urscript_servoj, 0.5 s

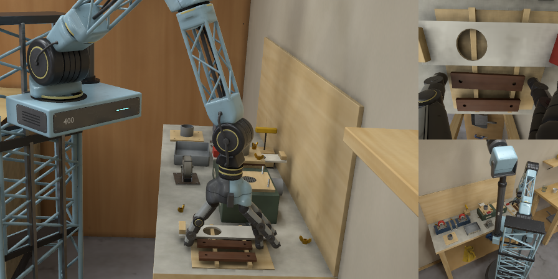R joints 2 46 7 112 -13 22 -24, 658 47 29, 0 1 -100, 77 63 0, 152, tips 0 -91 176, 30 125 157, 0 89 178, -30 125 157. Torso joints 662. Camera 1332 -962 672, -57 77 -30, 79 61 6
servoj([0.0289, 0.8074, 0.1287, 1.9588, -0.2317, 0.3905, -0.4115])
rq_move(0)
set_thumb([0.000, -0.091, 0.176])
set_index([0.030, 0.125, 0.157])
set_middle([0.000, 0.089, 0.178])
set_ring([-0.030, 0.125, 0.157])
set_torso([0.662])

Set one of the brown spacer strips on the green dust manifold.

servoj([0.0297, 0.8085, 0.1288, 1.9593, -0.2322, 0.3875, -0.4120])
rq_move(22)
set_thumb([0.000, -0.081, 0.176])
set_middle([0.000, 0.078, 0.178])
